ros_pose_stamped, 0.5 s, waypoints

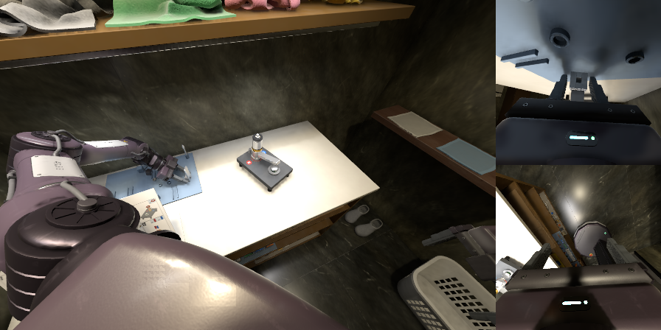R 355 -300 294, 0 0 -100, -87 -50 0, 110. L 395 529 28, 32 -62 -72, 89 46 0, 43. Base. Camera 122 38 686, 56 31 -77, 48 -88 0
right_pose: {position: {x: 0.3555, y: -0.2998, z: 0.2942}, orientation: {x: 0.866, y: -0.499, z: 0.001, w: 0.000}}
right_gripper: {position: 0.1100}
left_pose: {position: {x: 0.3949, y: 0.5294, z: 0.0284}, orientation: {x: 0.483, y: 0.791, z: -0.196, w: 0.320}}
left_gripper: {position: 0.0426}
base: {forward: 0.0000, left: 0.0000, turn_left: 0.000}

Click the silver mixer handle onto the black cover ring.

right_pose: {position: {x: 0.3556, y: -0.2999, z: 0.2942}, orientation: {x: 0.866, y: -0.499, z: 0.001, w: 0.000}}
left_pose: {position: {x: 0.3967, y: 0.5244, z: 0.0386}, orientation: {x: 0.521, y: 0.848, z: -0.052, w: 0.086}}
base: {forward: 0.0001, left: 0.0000, turn_left: 0.000}
